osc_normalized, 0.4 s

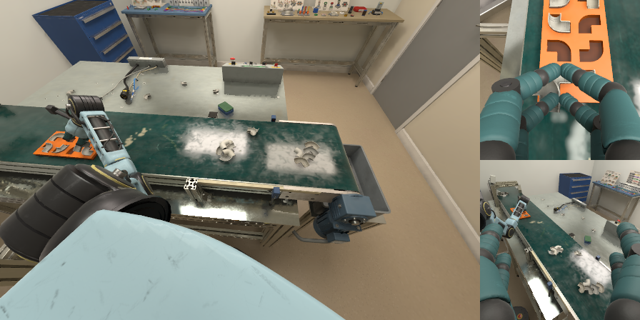R 366 -213 533, 17 97 -16, 98 -16 9, 112, tips 19 -66 131, 19 66 131, -19 66 131, -19 -66 131. L 172 793 98, -30 65 -70, 91 42 0, 0, tips 19 7 131, 19 -6 130, -19 -8 131, -19 6 130. Base. Head 30 55. Camera 114 37 560, 50 29 -82, 50 -87 0

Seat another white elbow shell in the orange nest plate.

[0.001, 0.002, 0.000, 0.000, 0.000, 0.000, -1.00, 0.000, 0.000, 0.000, 0.000, 0.000, 0.000, 0.000, 0.000, 0.000, 0.000, 0.000, 0.000, -0.001, 0.003, -0.002, 0.000, 0.000, 0.000, 1.00, 0.000, 0.000, 0.000, 0.000, 0.000, 0.000, 0.000, 0.000, 0.000, 0.000, 0.000, 0.000, -0.033, 0.086, 0.000, 0.000, 0.000]
